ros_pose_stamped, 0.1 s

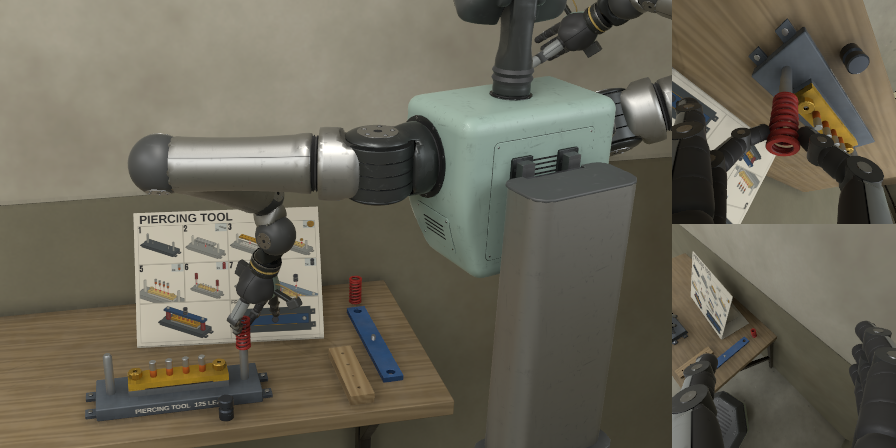R 412 -346 631, 71 34 -62, 52 -85 13, 126, tips 0 -75 145, 23 74 147, 0 74 147, -23 74 147. L 423 326 159, 32 17 -93, -52 86 -1, 23, tips 0 21 144, 23 -84 143, 0 -20 146, -23 -84 143. Base. Camera -1102 933 1106, 81 -43 -41, -47 -88 1
right_pose: {position: {x: 0.4116, y: -0.3463, z: 0.6313}, orientation: {x: -0.857, y: -0.271, z: -0.434, w: 0.058}}
right_gripper: {position: 0.1261}
right_thumb: {thumb_x: 0.0000, thumb_y: -0.0753, thumb_z: 0.1451}
right_index: {index_x: 0.0230, index_y: 0.0736, index_z: 0.1467}
right_middle: {middle_x: 0.0000, middle_y: 0.0736, middle_z: 0.1467}
right_ring: {ring_x: -0.0230, ring_y: 0.0736, ring_z: 0.1467}
left_pose: {position: {x: 0.4233, y: 0.3264, z: 0.1594}, orientation: {x: -0.264, y: 0.947, z: 0.042, w: 0.178}}
left_gripper: {position: 0.0232}
left_thumb: {thumb_x: 0.0000, thumb_y: 0.0208, thumb_z: 0.1439}
left_index: {index_x: 0.0230, index_y: -0.0836, index_z: 0.1433}
left_middle: {middle_x: 0.0000, middle_y: -0.0201, middle_z: 0.1459}
left_ring: {ring_x: -0.0230, ring_y: -0.0841, ring_z: 0.1430}
base: {forward: 0.0000, left: 0.0000, turn_left: 0.000}

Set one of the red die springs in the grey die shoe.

right_pose: {position: {x: 0.4113, y: -0.3463, z: 0.6311}, orientation: {x: -0.857, y: -0.271, z: -0.434, w: 0.058}}
left_pose: {position: {x: 0.4229, y: 0.3265, z: 0.1348}, orientation: {x: -0.264, y: 0.947, z: 0.042, w: 0.178}}
left_gripper: {position: 0.0086}
left_thumb: {thumb_x: 0.0000, thumb_y: -0.0085, thumb_z: 0.1286}
left_index: {index_x: 0.0230, index_y: -0.0882, index_z: 0.1392}
left_middle: {middle_x: 0.0000, middle_y: 0.0253, middle_z: 0.1172}
left_ring: {ring_x: -0.0230, ring_y: -0.0895, ring_z: 0.1393}
